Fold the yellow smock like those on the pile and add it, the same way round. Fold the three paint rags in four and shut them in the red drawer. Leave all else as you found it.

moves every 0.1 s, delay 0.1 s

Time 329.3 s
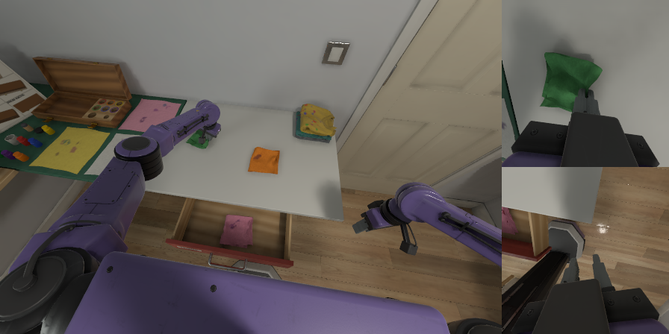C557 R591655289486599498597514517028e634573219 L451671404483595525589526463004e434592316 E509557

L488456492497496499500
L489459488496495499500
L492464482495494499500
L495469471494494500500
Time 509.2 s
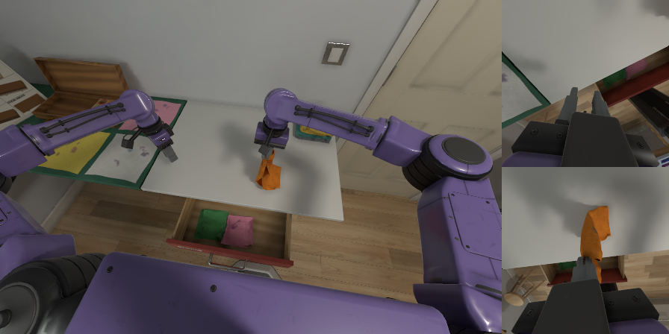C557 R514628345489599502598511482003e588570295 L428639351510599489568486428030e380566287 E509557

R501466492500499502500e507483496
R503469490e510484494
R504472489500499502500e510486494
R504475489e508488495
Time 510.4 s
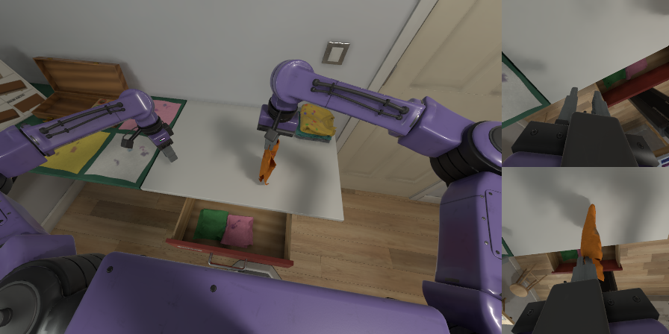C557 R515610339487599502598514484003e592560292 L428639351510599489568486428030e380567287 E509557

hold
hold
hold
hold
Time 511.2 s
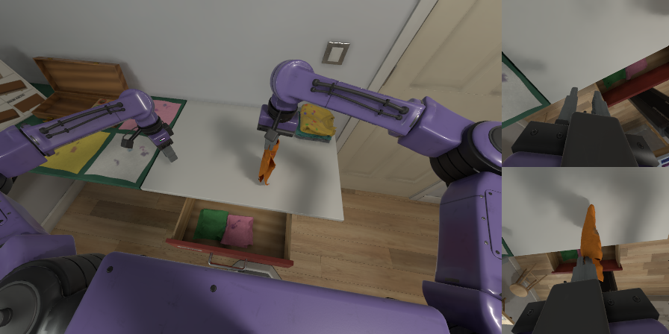C557 R515610339487599502598514484003e592560292 L428639351510599489568486428030e380567287 E509557

hold
hold
hold
hold
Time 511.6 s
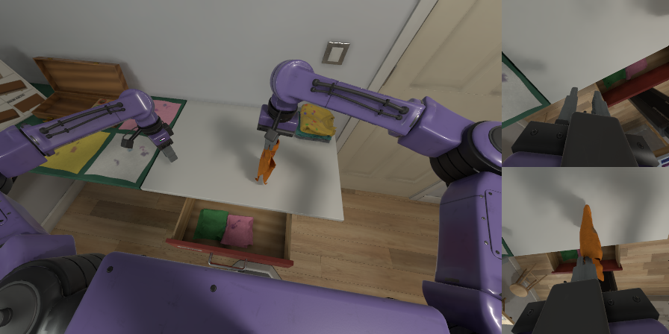C557 R515610339487599502598514484003e592560292 L428639351510599489568486428030e380567287 E509557

hold
hold
hold
hold
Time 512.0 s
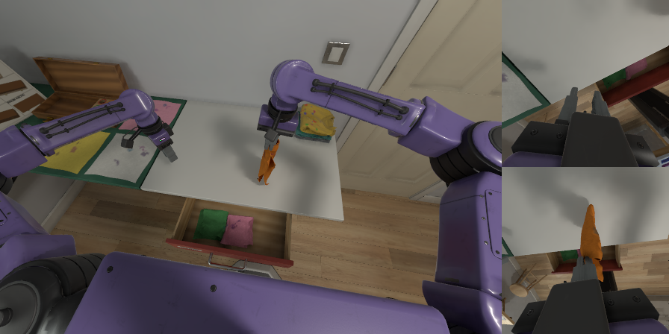C557 R515610339487599502598514484003e592560292 L428639351510599489568486428030e380567287 E509557

hold
hold
hold
hold
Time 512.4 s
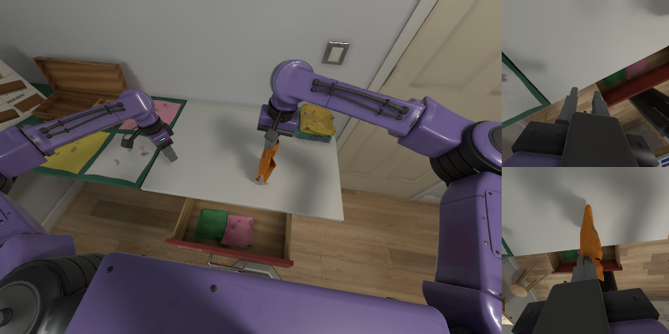C557 R515610339487599502598514484003e592560292 L428639351510599489568486428030e380567287 E509557

hold
hold
hold
hold
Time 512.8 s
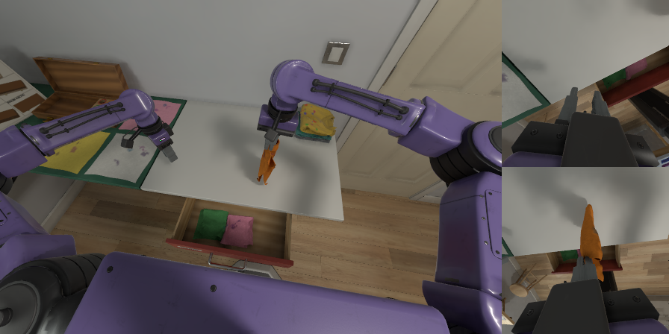C557 R515610339487599502598514484003e592560292 L428639351510599489568486428030e380567287 E509557

hold
hold
R499499491
R498498482500500499500
R496497474499500498500
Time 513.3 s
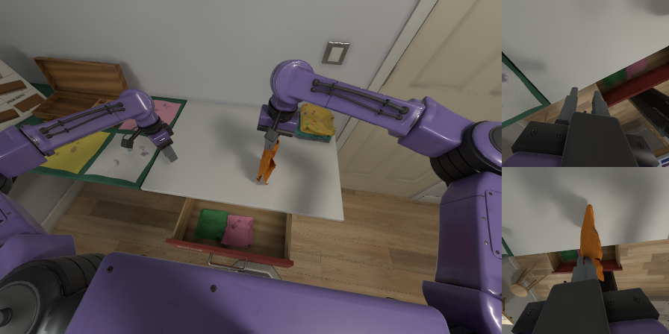C557 R515610339487599502598514484003e593559292 L428639351510599489568486428030e380567287 E509557

R496497470e505492496
R495497467499500498500e505493496
R494498465500500497500e504491496
R494499464499500497500e501490497
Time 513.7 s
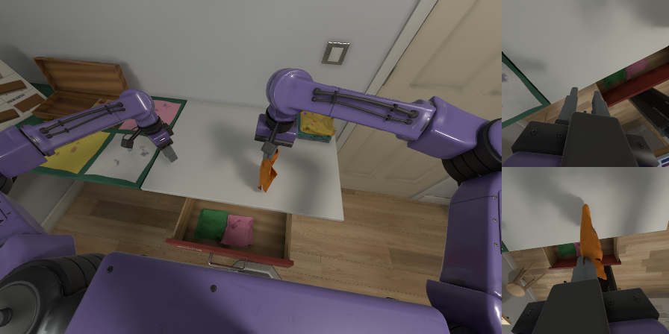C557 R513609328489599502598511483003e595557291 L428639351510599489568486428030e380567287 E509557

R493500461499500497500e501490497
R492500458499500498500e500490497
R491502455e498490498
R490506453e497493499
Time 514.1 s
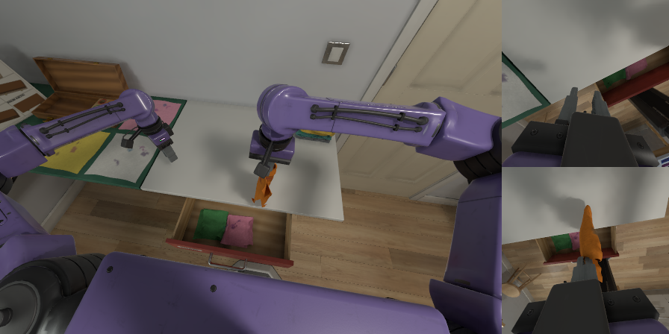C557 R510609314492600502598508483003e595553289 L428639351510599489568486428030e380567287 E509557

R490511454e495496501
R492516464e493502503
R494520478e493508505
R496530490e495514506
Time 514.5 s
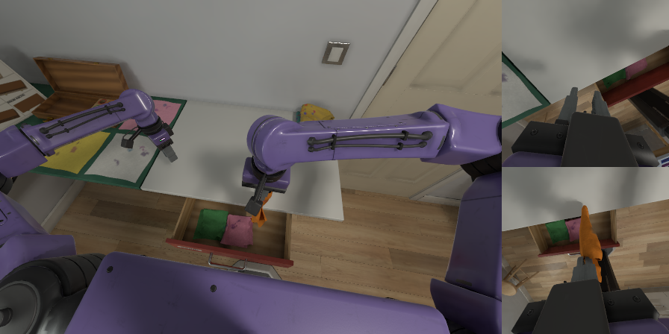C557 R507613298493600502598507483003e594551290 L428639351510599489568486428030e380567287 E509557

R498538497e496521507
R499541500500500500500e497523507
R500538501e497524506
R500534501e497523505
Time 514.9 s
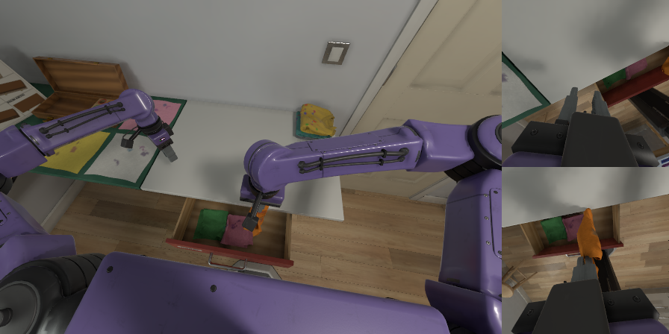C557 R505625296493600501598507483003e592557292 L428639351510599489568486428030e380567287 E509557

R501532501
R501529501
R501525501
R500515501
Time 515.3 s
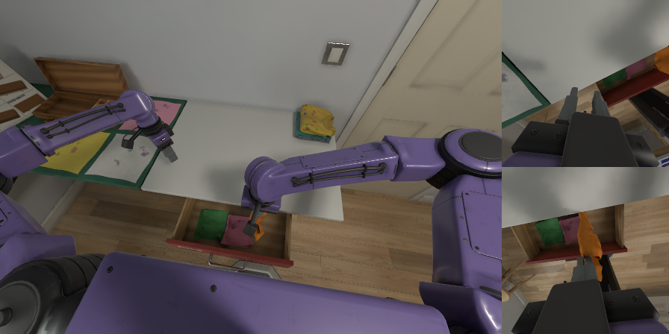C557 R505638296493600501598507483003e591565293 L428639351510599489568486428030e380567287 E509557

hold
R500501500
hold
hold
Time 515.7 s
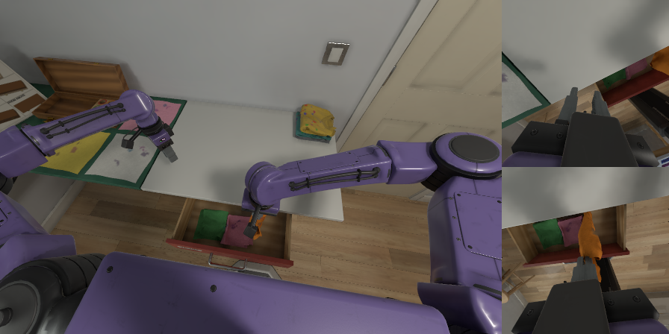C557 R505642297493600501598507483003e591567294 L428639351510599489568486428030e380567287 E509557

hold
hold
hold
hold
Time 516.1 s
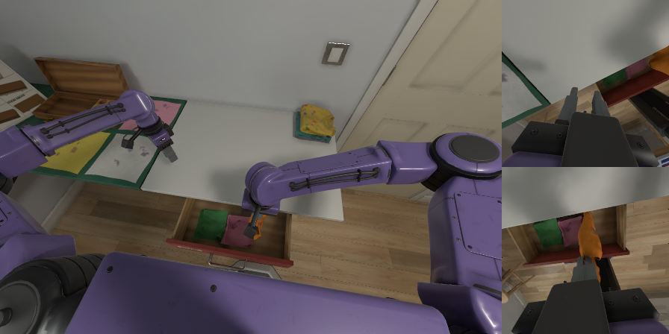C557 R505642296493600501598507483003e591567294 L428639351510599489568486428030e380567287 E509557

hold
hold
hold
R500501500499500500500
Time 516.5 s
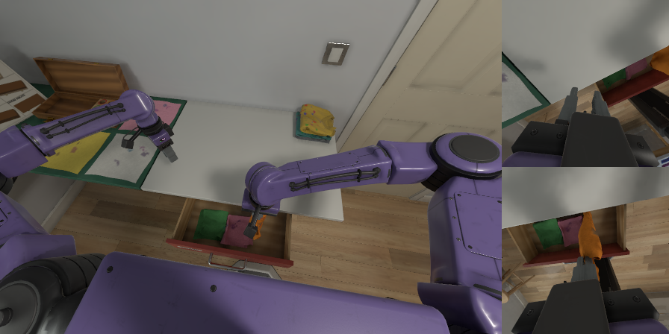C557 R505642297493600501598507483003e591567294 L428639351510599489568486428030e380567287 E509557

R500506499497500500500
R501513498494500500500e501514500
R502517497492500500500
R503519497492500500500
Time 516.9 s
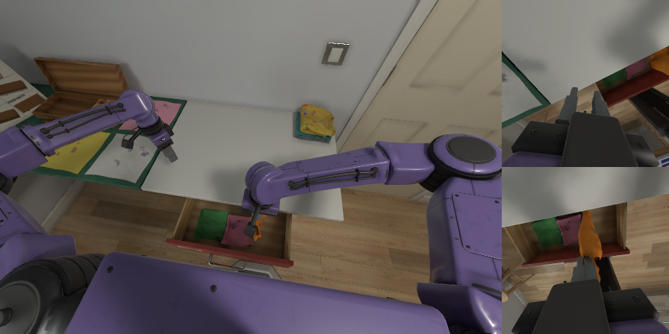C557 R505643296493600499598507483003e591569294 L428639351510599489568486428030e380567287 E509557

R506518496494500500500
R509519497496500500500
R514518496e511513494
R519518496e517512491
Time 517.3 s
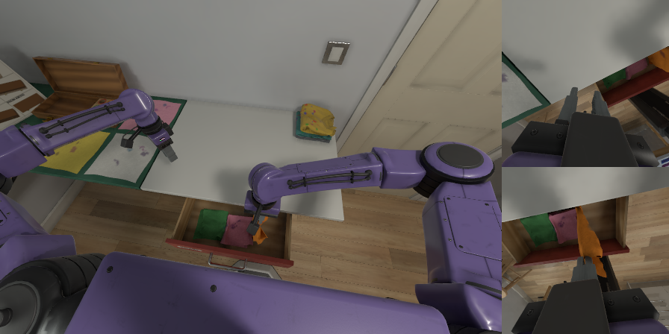C557 R507650295493599489598505482003e592574293 L428639351510599489568486428030e380567287 E509557

R522518496e519512489
R523519497e518509489
R522521497e517510489
R521521497e515510489
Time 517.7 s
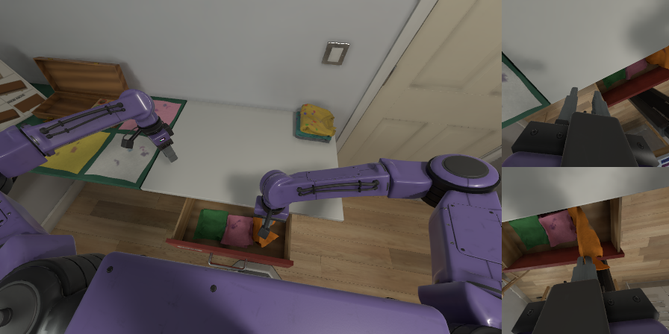C557 R515658294493599489598505482003e598579290 L428639351510599489568486428030e379567287 E509557

R520521497e516511488
R520520498e514511488
R519520498
R518520498500500499500
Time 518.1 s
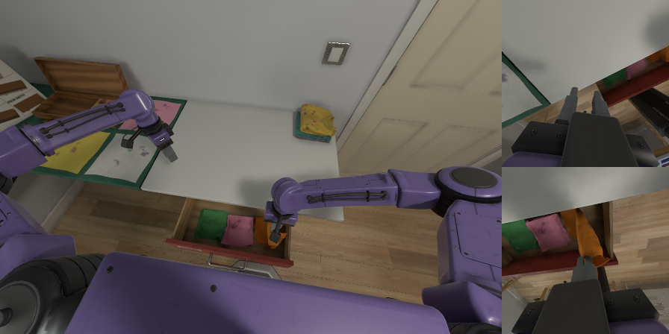C557 R522665293493599489598505482003e604582285 L428639351510599489568486428030e380567287 E509557

R517520498500500498500
R516520499501499497500
R515518499501499497500
R513517498501500497500e504508495
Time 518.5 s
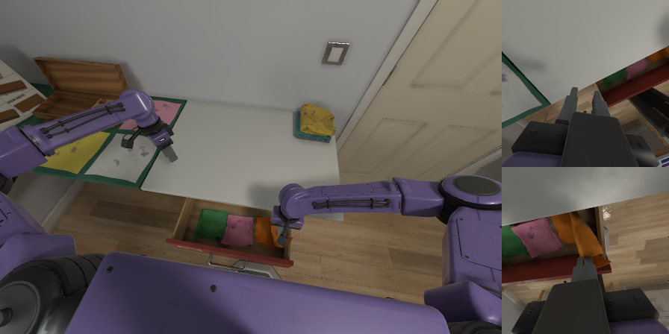C557 R529673292495599489598503483003e607585282 L428639351510599489568486428030e380567287 E509557

R512516498e504509494
R510514499500500498500e502508496
R507508500
hold
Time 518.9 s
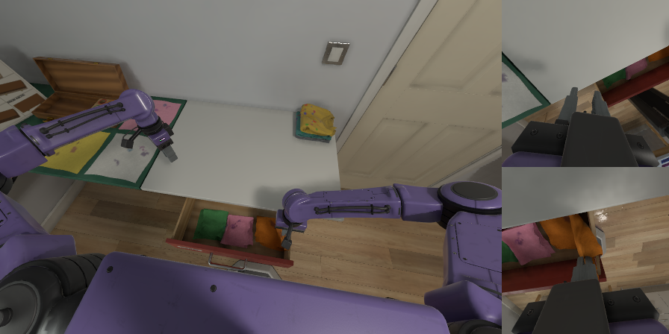C557 R533679292498599490599501483003e608588281 L428639351510599489568486428030e379567287 E509557

hold
hold
R500500499
hold
R498502501500500499500
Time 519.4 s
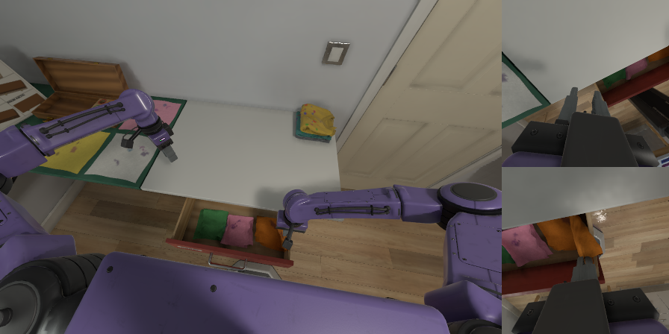C557 R534680291498599489599500483003e608588280 L428639351510599489568486428030e380567287 E509557

R493504503500500497500
R489507505501501495500
R486509506501501493500
R484511506501501492500
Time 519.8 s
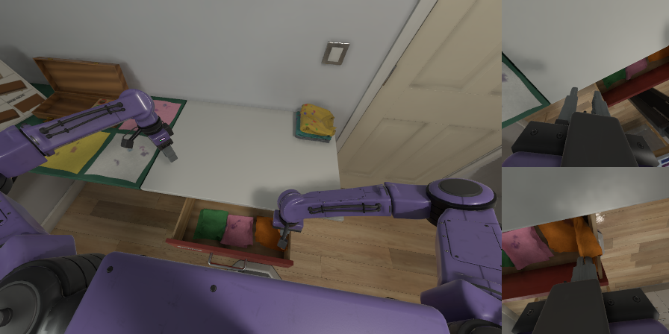C557 R531681293502599490598496482003e605589283 L428639351510599489568486428030e379567287 E509557

R483513506501501492500
R483514507501502491500e465511515
R483516507501502491500
R482517507500502491500
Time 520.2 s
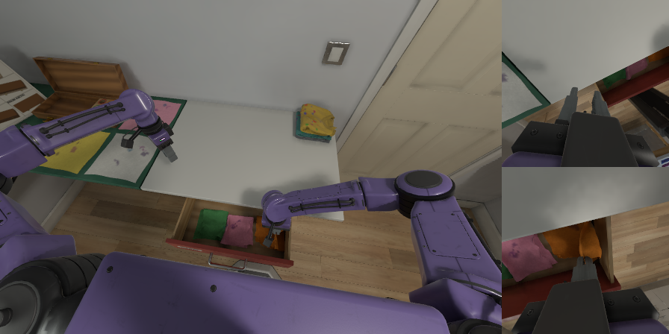C557 R525686295513599490597485481003e593591290 L428639351510599489568486428030e380567287 E509557

R481518507501502490500
R481518506501503490500
R482519506501502490500e461515502
R484519505501502492500
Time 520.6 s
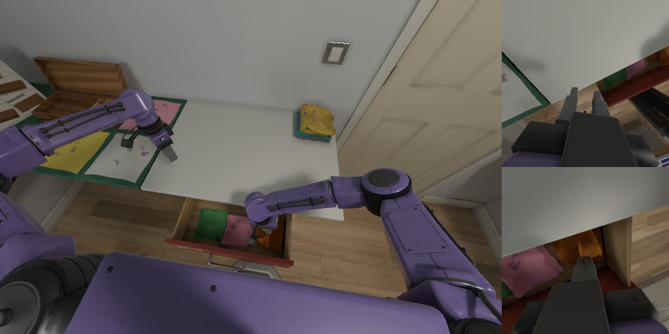C557 R519692297524597490594474478003e577596294 L428639351510599489568486428030e379567287 E509557

R485519504500501493500
R486518503500501494500
R487518503500501494500
R489517503500501495500
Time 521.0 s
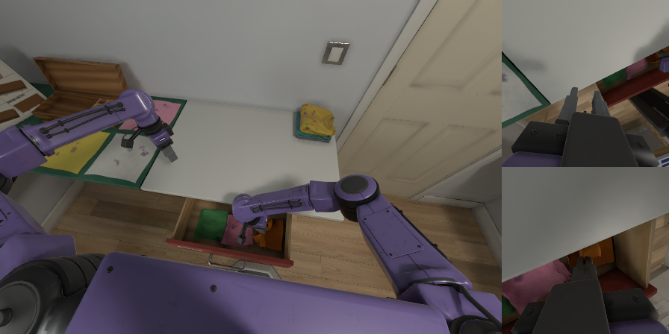C557 R513700299534593489590464476003e564602293 L428639351510599489568486428030e379567287 E509557

R490516502500501496500
R493512502500500497500
hold
R499502500
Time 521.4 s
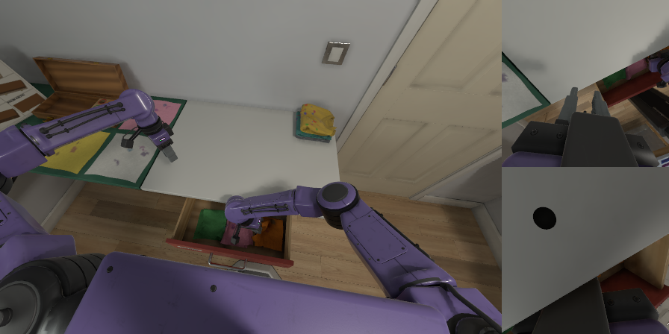C557 R510706300539591488588459475003e555606290 L428639351510599489568486428030e380567287 E509557

hold
hold
hold
R499500501500497500500
R497500501500494500500e498503498
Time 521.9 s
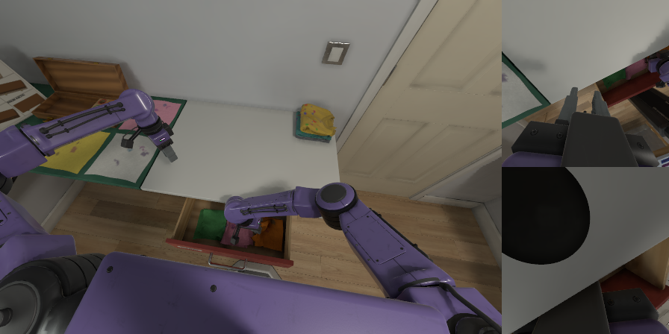C557 R509706300539591489588459476003e554606290 L428639351510599489568486428030e380567287 E509557

R496500501500491499500
R495500501499490499500
R495501501499489499500
R495501501499489499500
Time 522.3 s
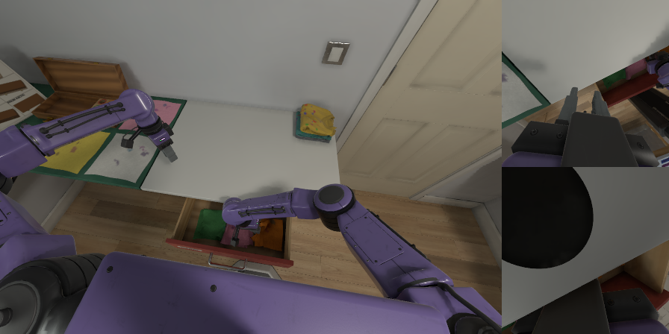C557 R508706300541591492590458484003e552607289 L428639351510599489568486428030e380567287 E509557

R495500501500490500500
R496500501500492500500
R498500501500495500500
R499500500
